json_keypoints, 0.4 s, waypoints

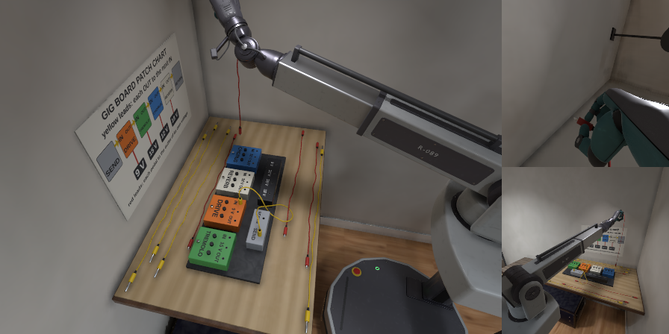R 901 -257 642, 64 -77 -3, 22 15 96, 0, tips 19 38 103, 19 59 105, 7 33 70, -7 28 64, -17 31 57. Base. Camera 468 597 902, 24 -65 -72, -94 -34 -1
{"arm": {"points": [824.4, -165.2, 645.2, 898.9, -258.9, 631.9, 903.3, -256.0, 651.2], "thumb": [18.6, 37.9, 103.3], "index": [18.7, 59.2, 104.6], "middle": [7.0, 32.6, 69.9], "ring": [-7.4, 28.3, 64.0], "little": [-16.7, 30.8, 56.7]}, "base": [0.0, 0.0, 0.000]}

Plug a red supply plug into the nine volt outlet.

{"arm": {"points": [822.8, -231.1, 654.1, 889.1, -330.8, 641.6, 893.6, -328.2, 660.9], "thumb": [18.8, 45.5, 98.5], "index": [19.7, 53.1, 101.5], "middle": [6.9, 32.6, 70.2], "ring": [-7.7, 28.5, 62.3], "little": [-16.0, 30.9, 57.5]}, "base": [0.0, 0.1, 0.000]}
